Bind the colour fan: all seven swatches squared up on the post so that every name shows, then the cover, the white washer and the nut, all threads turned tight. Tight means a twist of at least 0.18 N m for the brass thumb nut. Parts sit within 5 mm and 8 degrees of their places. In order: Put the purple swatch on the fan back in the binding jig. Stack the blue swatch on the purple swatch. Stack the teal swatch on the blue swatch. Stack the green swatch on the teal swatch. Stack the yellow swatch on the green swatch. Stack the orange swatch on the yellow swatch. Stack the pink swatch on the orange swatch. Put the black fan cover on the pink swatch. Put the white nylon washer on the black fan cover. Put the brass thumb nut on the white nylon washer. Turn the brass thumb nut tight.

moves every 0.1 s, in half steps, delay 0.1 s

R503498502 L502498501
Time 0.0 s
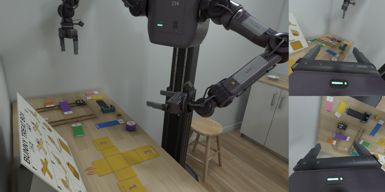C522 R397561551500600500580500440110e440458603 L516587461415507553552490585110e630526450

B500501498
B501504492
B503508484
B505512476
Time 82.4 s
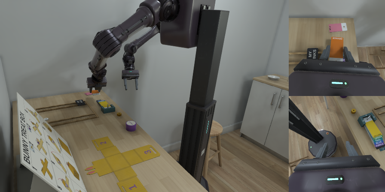C522 R489620572513575435402499479059e533522639 L431624568476578558592500538044e466533461

B482483467
B491491483
hold
hold
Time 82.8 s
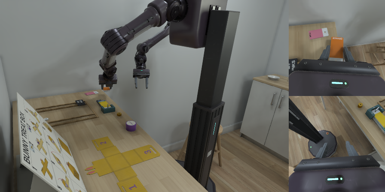C522 R502620579507575434401499488059e555522642 L443624580480578560595501530044e470533473

hold
hold
hold
hold
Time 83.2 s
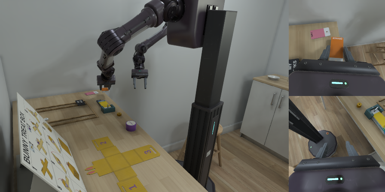C522 R500621579508575434401500488059e555522642 L441625580481578560595500530044e470533473

hold
hold
hold
L502498497
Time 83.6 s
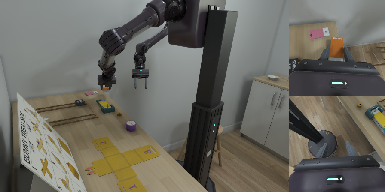C522 R501620579508575434401499488059e555522642 L442624580481578560595500530044e470533473

L514498480500496500500
L524498461502492501500
L534500439503490502500
L540502423503488502500
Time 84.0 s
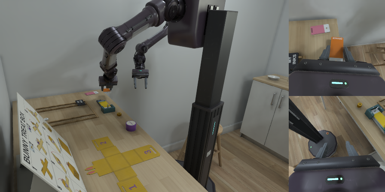C522 R501620579508575434401499488059e555522643 L445624574478577560594500534044e471530470

L542502417503486502500
L541500414503486502500
L542500417503486502500
L539500425503486502500
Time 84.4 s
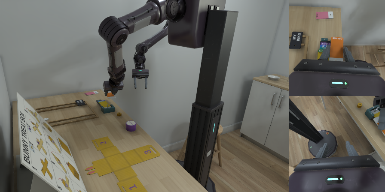C522 R501620579508575434401499488059e555522642 L454625555471576559590500544044e473520460

L532502442502490501500
L523502460502492501500
L512500479
hold
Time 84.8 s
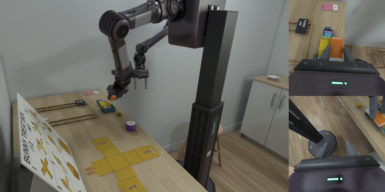C522 R501620579508575434401499488059e555522642 L460626543466575558586500550044e474515457

L503498499
hold
hold
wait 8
L487500491
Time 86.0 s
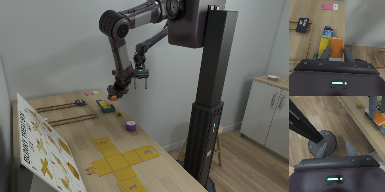C522 R501620579508575434401499488059e555522642 L460625543466574558586500550044e474514456

L471500482500502500500
L463498480
L461498479500502500500
L470500484
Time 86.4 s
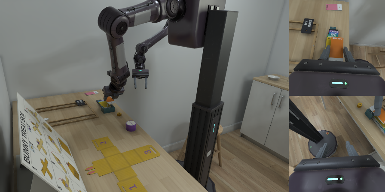C522 R501620579508575434401499488059e555522642 L453626540467574558587500549044e474512456

L481500489
L495500494
hold
L503498499
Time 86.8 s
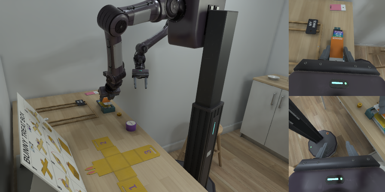C522 R501620579508575434401499488059e555522642 L449626537467574558587500549044e473510456

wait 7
L503502499502502501500
L503504499
L503506499
L504506501
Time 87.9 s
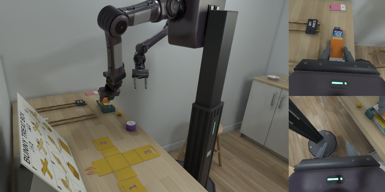C522 R501620579508575434401499488059e555522642 L449627537468574559588500548044e473511456

L504510501
L503516499
L503518499
L503518499
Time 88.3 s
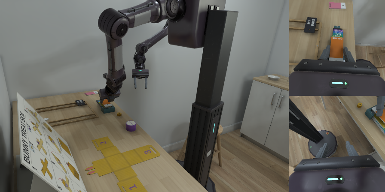C522 R501620579508575434401499488059e555522642 L449630537467574559588500548044e474514457

L503514499
L503506499
hold
hold
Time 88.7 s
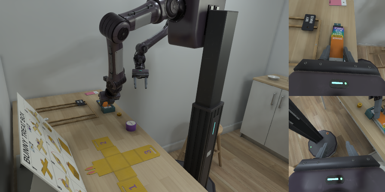C522 R501620579508575434401499488059e555522642 L449633537468574559588500548044e475517457

L502498501500500500540
L502498501500500500540
L503498499500500500540
L503498499500500500540
L503498499500500500540
L503498499500500500540
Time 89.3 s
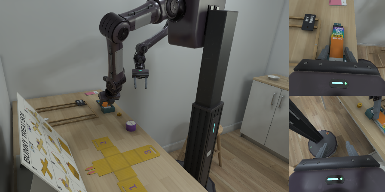C522 R501620579508575434401499488059e555522642 L449633537468574559588500548059e475517457

L503498499500500500536
hold
hold
hold
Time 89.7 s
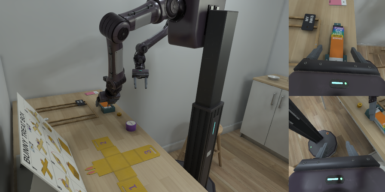C522 R501620579508575434401499488059e555522642 L449633537468574559588500548104e475517457

L502494501
L498474506499496502500
L494454513499488502500
L486452524500478500500
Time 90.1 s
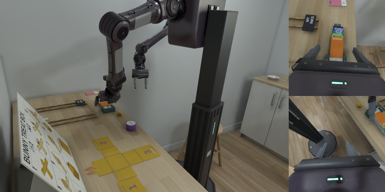C522 R501620579508575434401499488059e555522642 L449631538467574558587500549110e474515457

L479460534500468500500
L476472539500464500500
L476486539500462500500
L476494539500462500500
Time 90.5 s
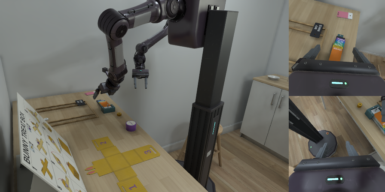C522 R501620579508575434401499488059e555522642 L444622545455574550574500567110e473514457

L476498539500462500500
L476502539500462500500
L479504539500464500500
L479502539499462502500
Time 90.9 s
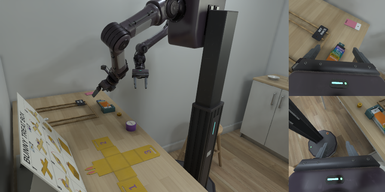C522 R501620579508575434401499488059e555522642 L438622553443575535551500586110e475528462

L479502539499462502500
L479502539500462500500
L477502537500462500500
L480504537500462500500
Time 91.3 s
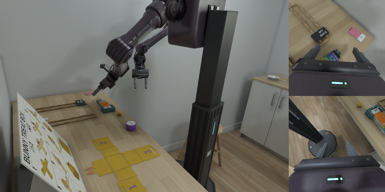C522 R501620579508575434401499488059e555522642 L432623562435575516525500597110e478542473

L480504537500464500500
L481502538501464503500
L481502538499462502500
L481502538500462500500
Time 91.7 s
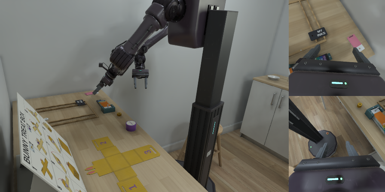C522 R501620579508575434401499488059e555522642 L427625570433574497496500600110e479552489

L482504536500462500500
L482506536500462500500
L484508538500464500500
L484512538502464501500
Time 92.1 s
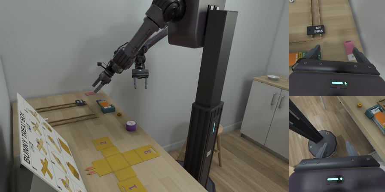C522 R501620579508575434401499488059e555522642 L422626579437574477467500594110e480556509

L485516536502466501500
L489522527500474500500
L494526515500484500500
L499516504500492500500
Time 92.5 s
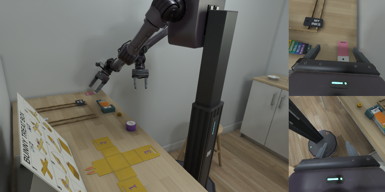C522 R501620579508575434401499488059e555522642 L419631587445574463444500583110e483555531

hold
L502498497
hold
hold
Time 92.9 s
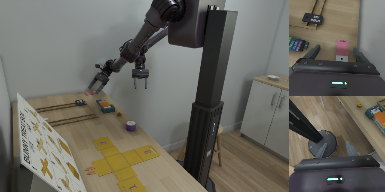C522 R501620579508575434401499488059e555522643 L418633587446574461441500581110e485554536

hold
hold
R503498499
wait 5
L502496497
hold
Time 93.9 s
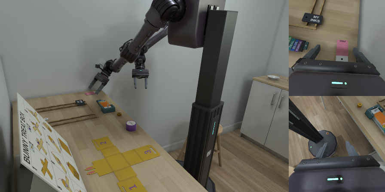C522 R501620579508575434401499488059e555522643 L418633588446575461442500581110e485554536

hold
hold
L499510494
L495520489
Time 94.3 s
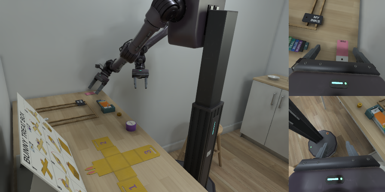C522 R501620579508575434401499488059e555522643 L418633587446575461442500581110e485554535

L495518489
L497512493
L501506496
L502498497502500501500
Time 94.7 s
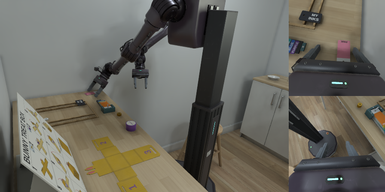C522 R501620579508575434401499488059e555522643 L417638586446574461442500581110e486554538

L503496499
hold
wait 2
L502496497500500500460
L502496497500500500460
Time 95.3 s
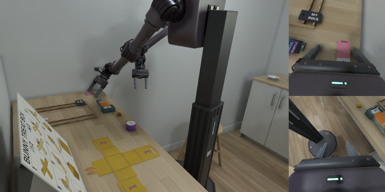C522 R501620579508575434401499488059e555522643 L417638586446575461442500581110e486554538

L502498497500500500460
hold
L503496499500500500460
L503496499500500500460
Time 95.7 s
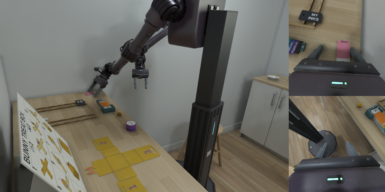C522 R501620579508575434401499488059e555522643 L417638585446575461442500581086e486554538

L503496499502502501460
L504496498502502501465
L503498495500500500500
hold
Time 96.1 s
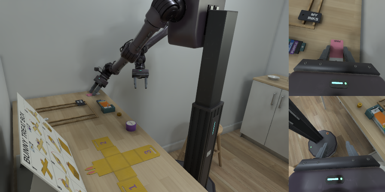C522 R501620579508575434401499488059e555522643 L417638586446575462442499582045e486554537

L502484497500502500500
L506462492500508500500
L511452481500516500500
L517456468500526500500
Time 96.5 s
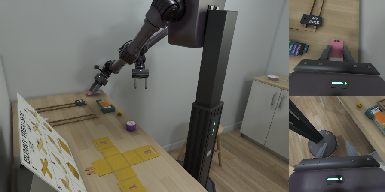C522 R501620579508575434401499488059e555522643 L417633585444575464446499584044e484555531

L523466460499534502500
L524478458499536502500
L524488461500536500500
L525494464500538500500e503494417
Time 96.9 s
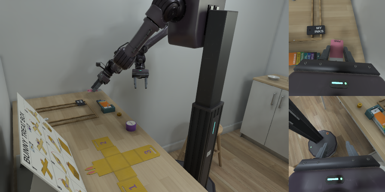C522 R501620579508575434401499488059e555522643 L422626576437575480469499595044e480556508

L525496464500538500500
L525496464499536502500
L524496461499536502500
L526498462500538500500
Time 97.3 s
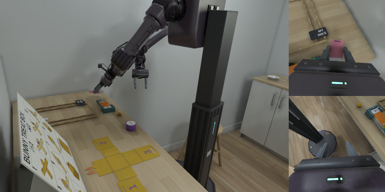C522 R501620579508575434401499488059e555522642 L427626568433574498497500600044e480553489

L528498463500538500500
L528498463500536500500
L529498464500536500500
L529498464500538500500
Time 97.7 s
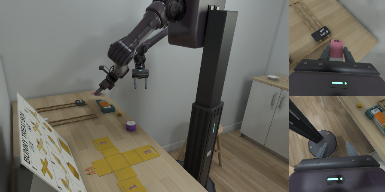C522 R501620579508575434401499488059e555522642 L432626560435574517525500597044e479544473

L529498461500538500500
L529498461500536500500
L530498463500536500500
L530496463500536500500
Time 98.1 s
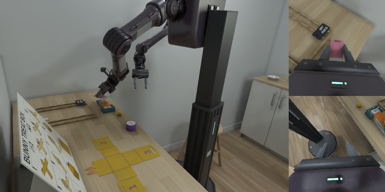C522 R501620579508575434401499488059e555522642 L438626551443575534552500586044e476530463

L529498461500538500500
L530498463500538500500
L531498461500536500500
L530498463502534501500
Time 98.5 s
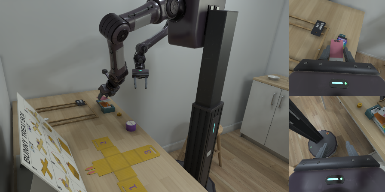C522 R501620579508575434401499488059e555522642 L444625543455575549574500567044e474517458

L525496466502530501500
L521498473500524500500
L513498485500514500500
L506498495500506500500
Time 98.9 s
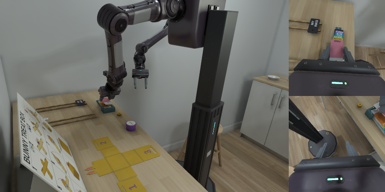C522 R501620579508575434401499488059e555522642 L449625536466574558586500551044e473509456

L503498499
hold
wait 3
L503500502
hold
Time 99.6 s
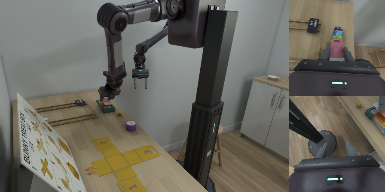C522 R501620579508575434401499488059e555522643 L449625536467574558587499550044e473508456

hold
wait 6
L499502504500502500500
L498504511501504498500
L500504507501504498500
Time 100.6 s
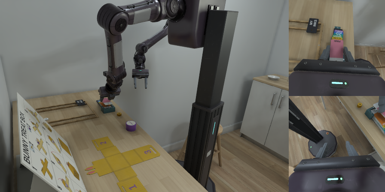C522 R501620579508575434401499488059e555522643 L449626536468574559587499549044e473509456

L503504502
L504506501
L503508499
L503510499
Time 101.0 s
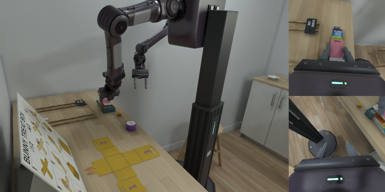C522 R501620579508575434401499488059e555522643 L449627537469574560588498548044e473511456

L503514499
L503516499
L503514499
L503510499
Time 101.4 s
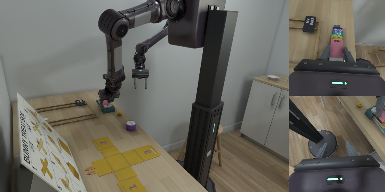C522 R501620579508575434401499488059e555522643 L449630537469574560588498548044e474514457

L503506499
hold
hold
hold
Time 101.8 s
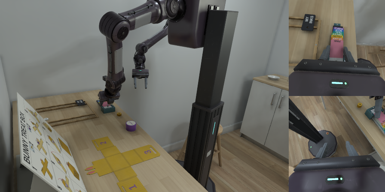C522 R501620579508575434401499488059e555522643 L449632537469574559588498548044e474516457

L502498501500500500519
hold
hold
hold
hold
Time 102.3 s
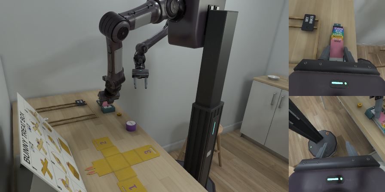C522 R501620579508575434401499488059e555522643 L449632537469574559588498548052e474516457

hold
L500486500
L496466502
L478454507
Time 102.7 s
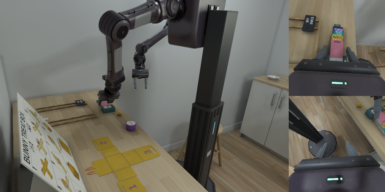C522 R501620579508575434401499488059e555522643 L448630537469574559588498548063e474515457

L452454513
L429464519499498502500
L412484522
L408500525500498500500
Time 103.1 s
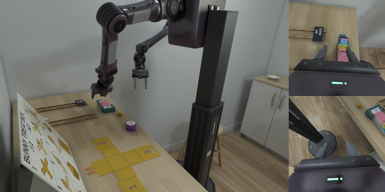C522 R501620579508575434401499488059e555522642 L436622541468574559588499548063e472508457

L408506525
L414512523499498502500
L420520521
L438526516499498502500
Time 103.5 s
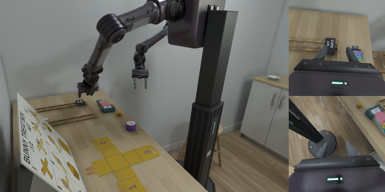C522 R501620579508575434401499488059e555522643 L415625546468574558587499549063e471518461

L464530510
L485524504
L497510501
hold
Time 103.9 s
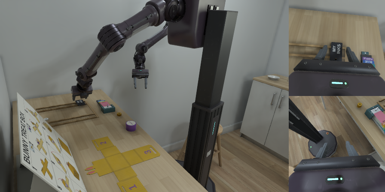C522 R501620579508575434401499488059e555522643 L407631548467575558587500550063e471527467

hold
hold
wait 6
L501496498
hold
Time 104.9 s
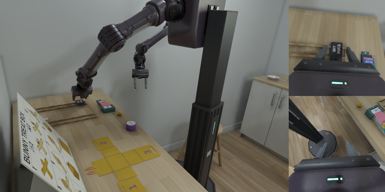C522 R501620579508575434401499488059e555522643 L408631548467575558587500550063e471528468

hold
hold
L502508504502500501500
L500520507
L500520507
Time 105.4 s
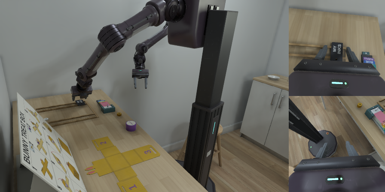C522 R501620579508575434401499488059e555522643 L407632548467574558587500550063e471528468

L498514506
hold
hold
hold
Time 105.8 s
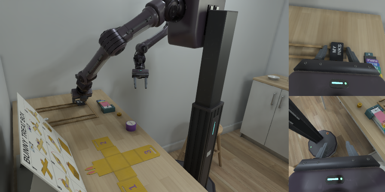C522 R501620579508575434401499488059e555522643 L407636550467574558587500550063e471532471

L503498499499498502469
hold
hold
hold
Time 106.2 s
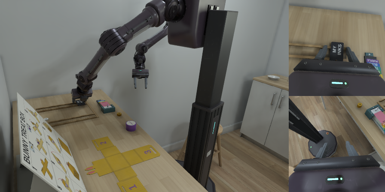C522 R501620579508575434401499488059e555522643 L407636550466574558586501551063e471532471

hold
hold
hold
hold
